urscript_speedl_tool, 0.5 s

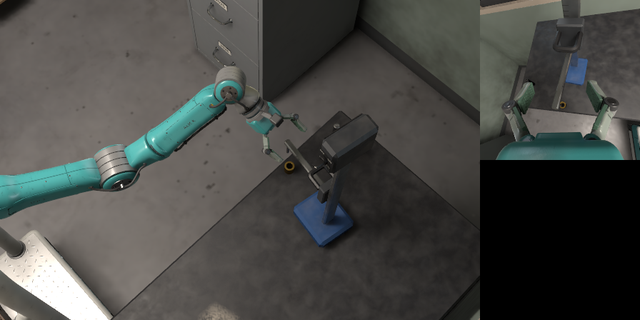R 85 1567 714, 66 64 -40, -62 16 -76, 90. Camera 1841, -3 92 39, 100 3 0

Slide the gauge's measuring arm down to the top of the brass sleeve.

speedl(in_tool([0.093, 0.023, 0.053, -0.08, 0.05, 0.10]), a=5)
rq_move(16)
